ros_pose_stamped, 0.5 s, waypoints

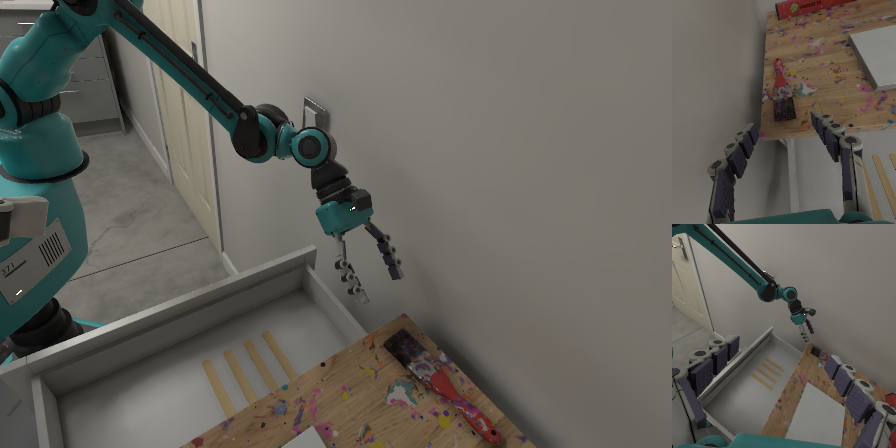R 516 -288 556, 35 81 -46, 93 -36 8, 116. L 831 -24 258, 59 -45 -67, -63 -78 -4, 78. Camera 764 -463 723, -4 78 -63, 98 15 13
right_pose: {position: {x: 0.5160, y: -0.2876, z: 0.5556}, orientation: {x: -0.694, y: -0.501, z: -0.445, w: 0.263}}
right_gripper: {position: 0.1160}
left_pose: {position: {x: 0.8308, y: -0.0236, z: 0.2577}, orientation: {x: 0.859, y: -0.312, z: 0.389, w: 0.120}}
left_gripper: {position: 0.0780}

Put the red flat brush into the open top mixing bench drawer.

right_pose: {position: {x: 0.5156, y: -0.2874, z: 0.5558}, orientation: {x: -0.693, y: -0.501, z: -0.446, w: 0.264}}
left_pose: {position: {x: 0.9140, y: -0.0860, z: 0.1958}, orientation: {x: 0.862, y: -0.311, z: 0.386, w: 0.108}}
